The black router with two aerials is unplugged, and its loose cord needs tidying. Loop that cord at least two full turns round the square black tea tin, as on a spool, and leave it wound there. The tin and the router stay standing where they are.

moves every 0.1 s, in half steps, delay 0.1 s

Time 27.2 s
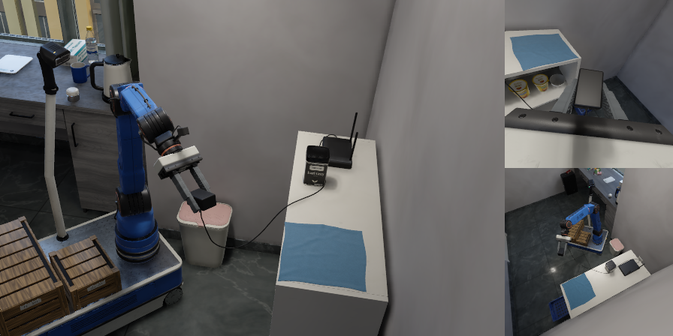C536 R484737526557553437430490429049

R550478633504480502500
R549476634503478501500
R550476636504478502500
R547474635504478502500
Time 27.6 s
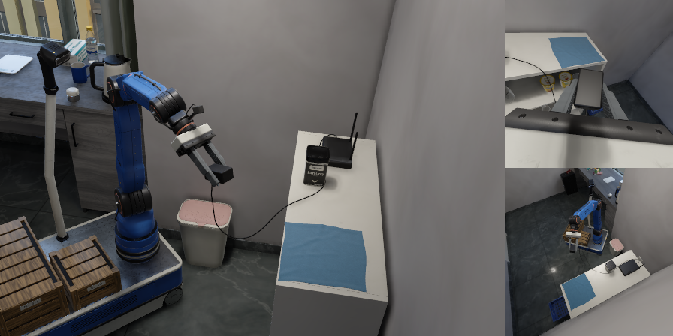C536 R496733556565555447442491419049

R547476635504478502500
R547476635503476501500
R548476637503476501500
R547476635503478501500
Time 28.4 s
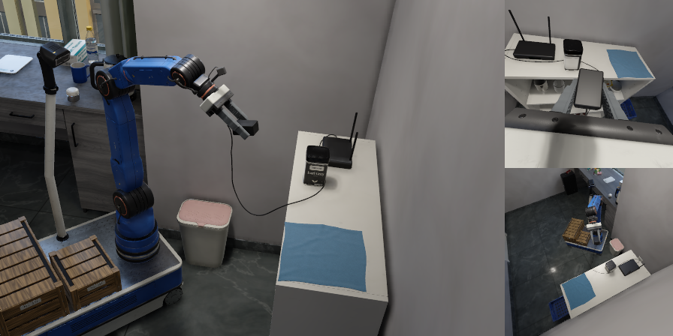C536 R514725611576558469469491405049

R514480645501470502500
R510484647503470501500
R507484647503468501500
R506484648503468501500
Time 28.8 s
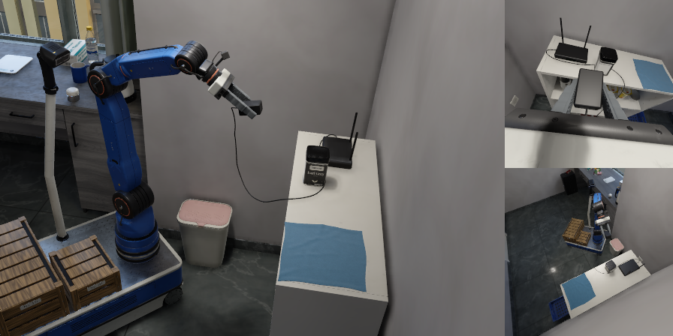C536 R517723640580559484488491401049

R506482648502468499500
R507484649502468499500
R505482650501468502500
R506482648501468502500
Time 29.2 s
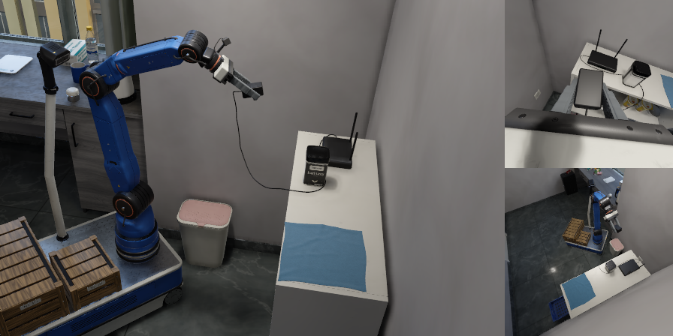C536 R518720670581559501508490401049

R506484648503468501500
R504484649502468499500
R504482649502468499500
R504482649503468501500
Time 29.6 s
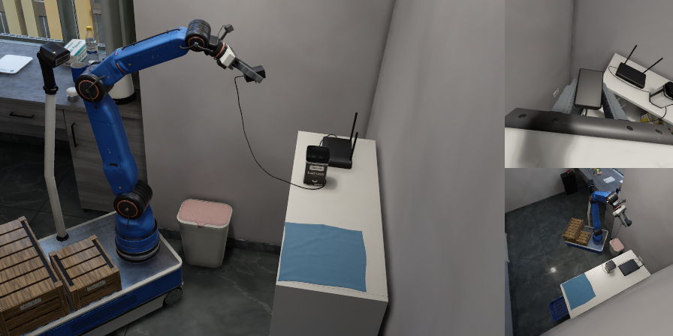C536 R519718699579559517528490405049

R504484649503468501500
R500484642503468501500
R491482635503470501500
R481482622502472499500
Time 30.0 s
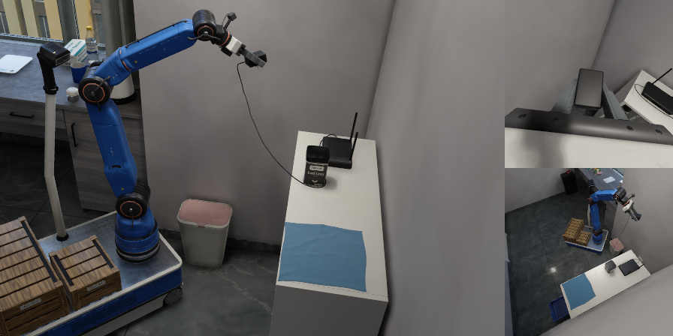C536 R520716724574560531545491411049

R473484609500474500500
R469484590502478499500
R472486575503482501500
R475486552502486499500
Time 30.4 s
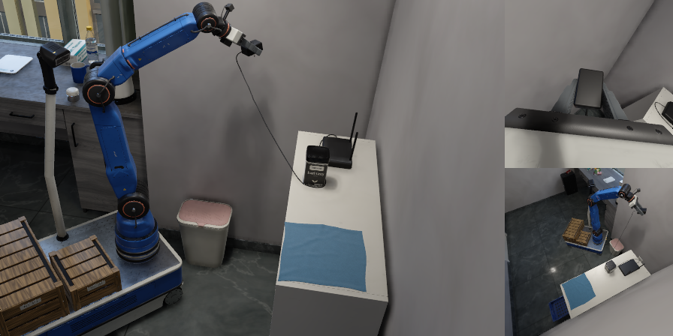C536 R514714746568560543559491420049

R484492532500490500500
R490492515
hold
R497496502
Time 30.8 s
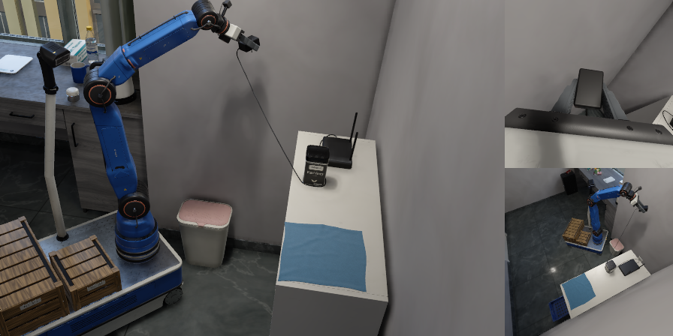C536 R512713750566560546563491422049

hold
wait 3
R498494497
R503494485500504500500
R511494468500508500500
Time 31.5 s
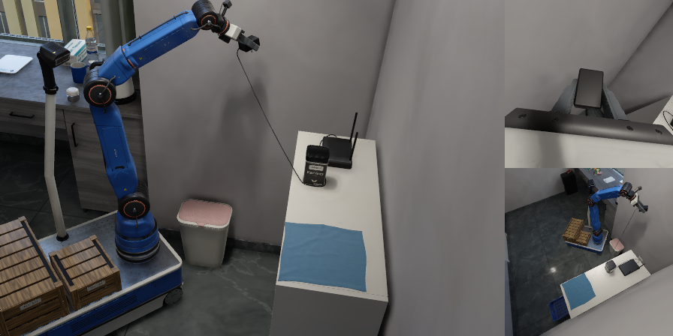C536 R513713750565560546563491422049

R526492438502514499500
R541490408501518497500
R553488381501524497500
R560488365499528498500
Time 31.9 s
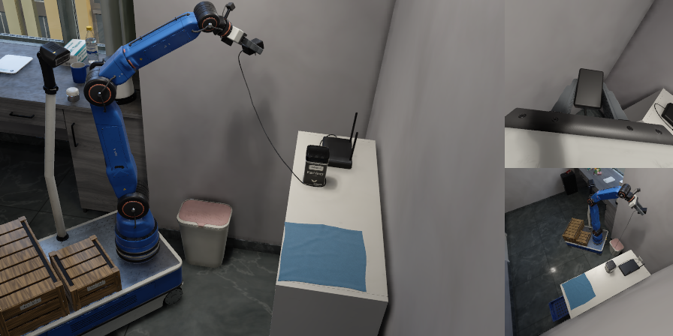C536 R519712736570559540555492417049

R564488356499530498500
R564488353499532498500
R564486353498532497500
R565486355498532497500
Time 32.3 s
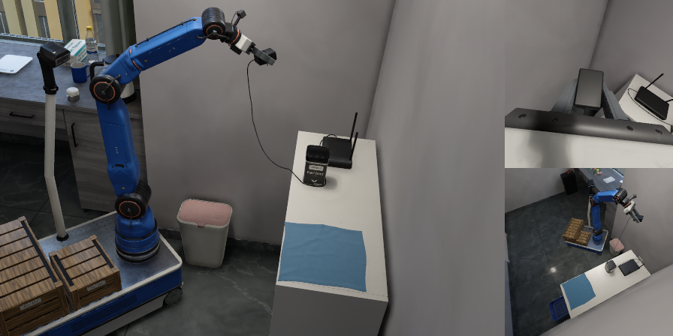C536 R531710711576559528540492409049

R565486355498530497500
R564488356501530497500
R571492361501528497500
R580494372500526496500
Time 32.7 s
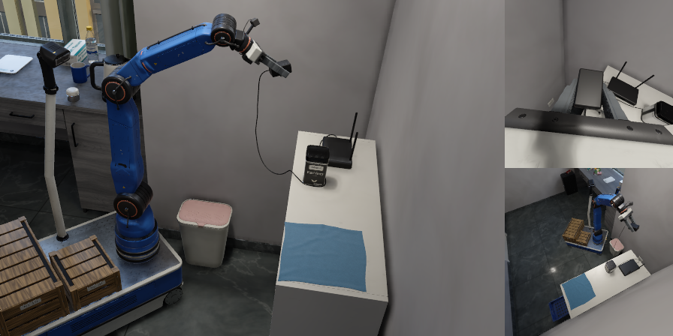C536 R546709679581558511518493402049

R596500383499520494500
R606504391499516494500
R614508398499514494500
R614510402498512492500
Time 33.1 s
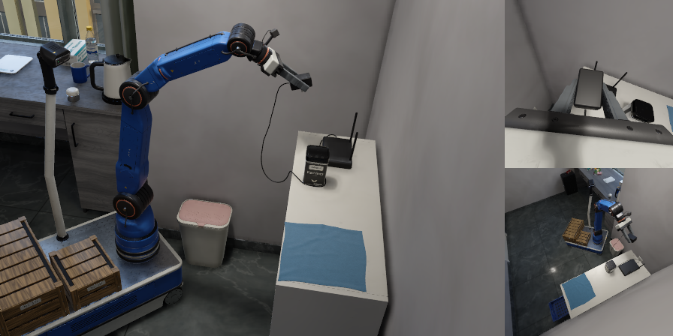C536 R566710655583556500506492400049

R612514402498510489500
R609518397499510487500
R601524392497510483500
R594526387496512481500
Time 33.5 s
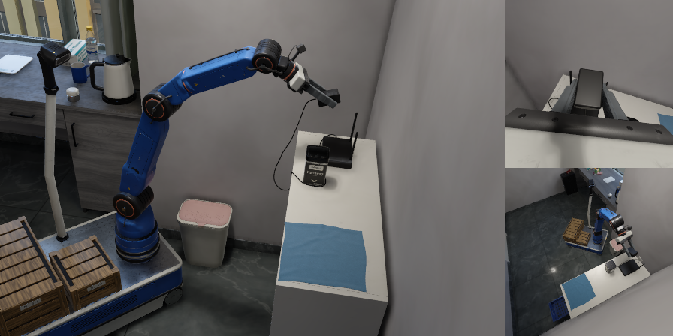C536 R586713638585552495499492400049

R583530384497512483500
R574536377497512483500
R557540371498512485500
R538540364498514485500
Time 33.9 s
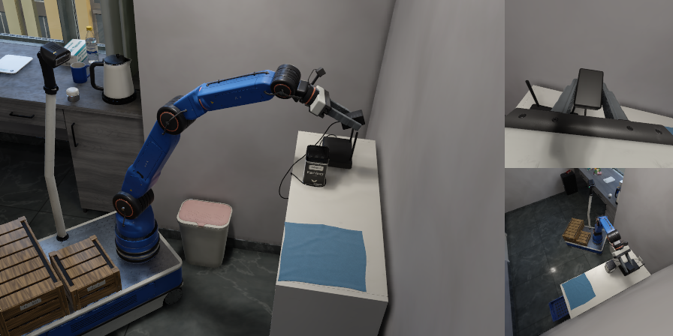C536 R605722611590542487490490401049

R519534359497516488500
R503528355496516489500
R484522354497518490500
R467518353497518490500
